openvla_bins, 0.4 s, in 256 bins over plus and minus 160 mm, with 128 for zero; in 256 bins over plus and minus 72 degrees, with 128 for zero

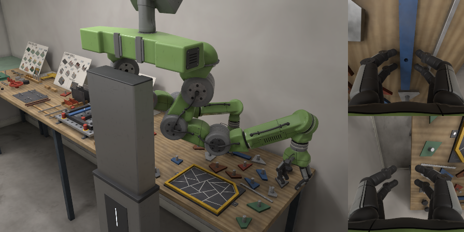R 454 253 1183, 0 91 41, -74 -27 61, 38, tips 19 -27 146, 18 27 146, -18 27 146, -18 -27 146. L 312 187 1674, -1 91 41, 60 -32 73, 39, tips 18 28 146, 18 -27 146, -18 -27 147, -18 27 146. Base. Camera 873, 0 -91 -41

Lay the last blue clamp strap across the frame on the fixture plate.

128 128 128 128 128 128 77 128 128 128 128 128 128 128 128 128 128 128 128 128 128 128 128 128 128 20 128 120 127 128 137 126 128 137 126 128 119 126 128 128 128
